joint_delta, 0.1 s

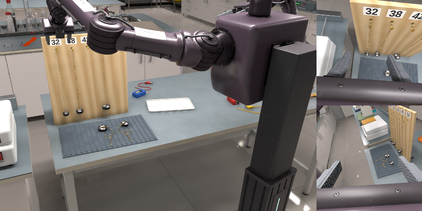R joints 20 56 39 142 -79 39 -75, 335 -150 1383, 31 89 -34, 91 -38 -17, 110. L joints 122 69 -104 70 -66 12 -96, 641 495 1299, 66 -13 -74, -19 -98 0, 69. Torso joints 856. Base. Camera -581 857 1617, 73 -52 -45, -57 -82 2

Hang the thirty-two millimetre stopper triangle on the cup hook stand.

done
